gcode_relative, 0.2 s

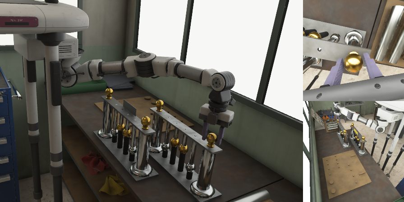R 530 -617 1060, 1 0 -100, 34 -94 0, 47. Base. Camera -270 -1229 1563, 59 72 -36, 79 -60 9

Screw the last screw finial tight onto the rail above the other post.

G91 G1 X0.0 Y0.0 Z0.0 A0.0 B0.0 C0.0 S6.6
